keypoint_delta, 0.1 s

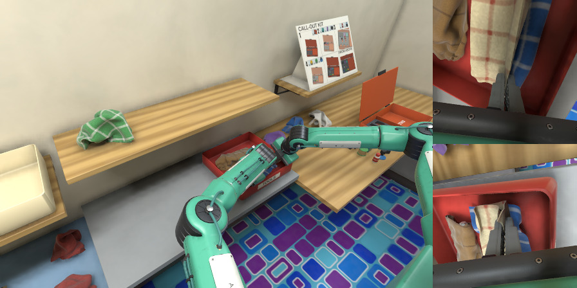R 254 721 802, -26 90 36, 53 44 -72, 3. L 102 722 691, -26 90 35, 54 43 -72, 3. Base. Camera 1605, 0 61 79, 100 1 0

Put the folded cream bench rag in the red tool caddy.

R499500502496497505507506488 L498499501510506489498498505 B500500500
